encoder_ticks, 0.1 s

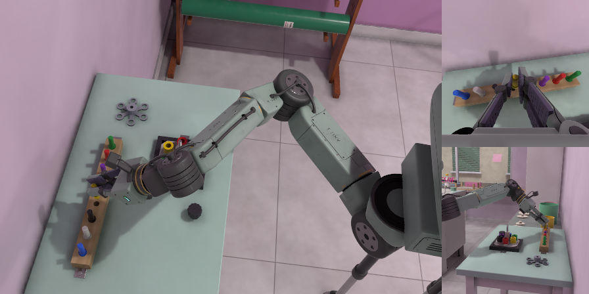R joints 50 101 -75 111 58 -81 -111, 854 35 97, 78 -8 -63, -10 -99 0, 11. Torso joints 544. Base. Camera 558 535 1054, 4 -57 -82, -98 -17 7
2616,3198,1196,3311,2709,1127,790,11,544,0,0,2048

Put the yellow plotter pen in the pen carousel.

2650,3222,1233,3330,2737,1074,814,8,544,0,0,2048
